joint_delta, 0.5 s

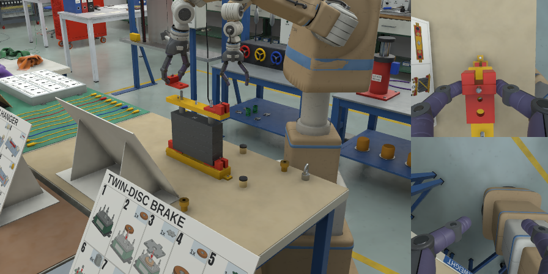R joints 106 55 -125 123 -67 -4 -25, 303 -348 946, 0 0 -100, -100 0 0, 64, tips 0 -19 146, 0 62 147. L joints 117 4 -122 72 -56 28 -148, 509 91 1091, 18 -15 -97, -67 -75 -1, 33, tips 0 25 145, 0 -25 147. Torso joints 585. Base. Camera 324 1530 1510, 5 -91 -40, -100 -5 -1

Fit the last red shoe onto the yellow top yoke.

Rt500500499i500500500 L489499497502509492494485t500471487i500542477 B500500500
